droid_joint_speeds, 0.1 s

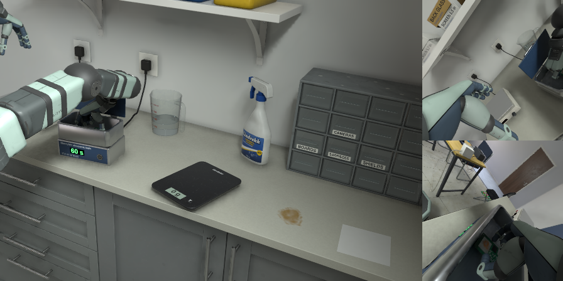R joints 104 4 9 41 -54 -55 -49, 599 -69 79, 1 0 -100, -9 100 0, 18, tips 14 17 91, 14 59 92, 5 38 52, -8 36 47. L joints 153 20 48 92 57 -23 -20, 545 140 325, 0 0 -100, -100 0 0, 81, tips 13 10 103, 18 -89 104, 3 -89 105, -11 -90 102. Torso joints 756. Camera -422 -854 669, 84 32 -43, 38 -92 6

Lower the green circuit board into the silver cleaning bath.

[-0.10, -0.01, -0.01, -0.05, 0.03, 0.03, -0.06, 0.96, 0.000, 0.000, 0.000, 0.000, 0.000, 0.000, 0.000, 0.000, 0.000, 0.000, 0.000, 0.000, 0.00, 0.00, 0.00, 0.00, 0.00, 0.00, 0.00, 0.00, 0.000, 0.000, 0.000, 0.000, 0.000, 0.000, 0.000, 0.000, 0.000, 0.000, 0.000, 0.000, 0.000]
